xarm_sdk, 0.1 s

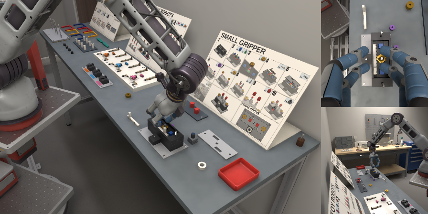R 744 163 104, -43 29 -86, 54 84 2, 19, tips 18 -17 147, 18 17 147, -18 17 147, -18 -17 146. Camera 1029 -471 619, -34 75 -56, 91 41 0
arm.set_servo_cartesian([743.6, 162.6, 104.3, 179.0, -31.2, 147.9])
arm.set_gripper_position(126)
arm.move_thumb(18.4, -17.4, 146.8)
arm.move_index(18.4, 17.4, 146.6)
arm.move_middle(-18.4, 17.3, 146.8)
arm.move_ring(-18.4, -17.4, 146.5)

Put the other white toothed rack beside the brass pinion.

arm.set_servo_cartesian([706.7, 178.8, 110.7, 179.2, -32.2, 148.3])
arm.set_gripper_position(145)
arm.move_thumb(18.4, -18.9, 146.7)
arm.move_index(18.4, 19.1, 146.6)
arm.move_middle(-18.4, 19.2, 146.8)
arm.move_ring(-18.4, -19.2, 146.5)
